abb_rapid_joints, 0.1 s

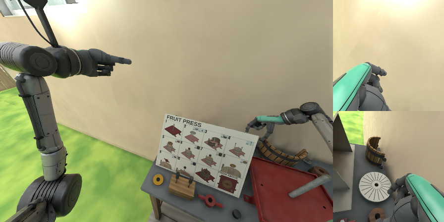R joints 30 52 2 59 81 -88 -50, 471 -501 174, -14 22 -96, 85 53 0, 38, tips 15 10 125, 15 82 126, 6 43 73, -10 40 64, -21 39 58. L joints 41 12 -3 127 27 -89 93, 521 122 533, 51 -83 -23, -83 -55 14, 72, tips 15 12 123, 15 -106 124, 6 -43 75, -10 -40 66, -21 -39 60. Torso joints 352. Base. Camera 103 -6 625, 80 -5 -60, -6 -100 0
T_ROB_R: MoveAbsJ [30.3,51.9,2.0,58.7,81.2,-88.3,-50.0], vmax, fine, tool0;
T_ROB_R: g_MoveTo 38.1;
T_ROB_R: Set_thumb [15.0,9.5,125.2];
T_ROB_R: Set_index [15.2,81.9,126.1];
T_ROB_R: Set_middle [6.3,43.4,72.5];
T_ROB_R: Set_ring [-9.8,40.2,64.2];
T_ROB_R: Set_little [-21.3,39.4,58.2];
T_ROB_L: MoveAbsJ [41.1,12.0,-3.3,127.3,27.3,-88.9,92.7], vmax, fine, tool0;
T_ROB_L: g_MoveTo 71.8;
T_ROB_L: Set_thumb [15.1,12.3,123.0];
T_ROB_L: Set_index [15.4,-105.5,123.8];
T_ROB_L: Set_middle [6.3,-43.5,74.8];
T_ROB_L: Set_ring [-9.9,-40.2,65.8];
T_ROB_L: Set_little [-21.3,-38.7,59.7];
Set_torso [352.4];
Set_base [0.0,0.0,0.0];

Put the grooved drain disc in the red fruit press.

T_ROB_R: MoveAbsJ [31.1,46.9,0.2,55.2,77.6,-83.7,-52.7], vmax, fine, tool0;
T_ROB_R: g_MoveTo 51.8;
T_ROB_R: Set_thumb [15.3,1.4,124.1];
T_ROB_R: Set_index [15.4,92.6,124.9];
T_ROB_R: Set_middle [6.3,43.9,74.4];
T_ROB_R: Set_ring [-9.6,40.2,65.9];
T_ROB_R: Set_little [-20.6,38.9,59.4];
T_ROB_L: MoveAbsJ [41.2,12.0,-3.2,127.3,27.3,-89.0,92.7], vmax, fine, tool0;
T_ROB_L: g_MoveTo 71.6;
T_ROB_L: Set_thumb [15.0,11.9,123.1];
T_ROB_L: Set_index [15.6,-105.6,124.2];
T_ROB_L: Set_middle [6.3,-43.2,74.9];
T_ROB_L: Set_ring [-10.0,-40.3,65.8];
T_ROB_L: Set_little [-20.6,-38.6,59.6];
Set_base [0.1,0.1,0.0];
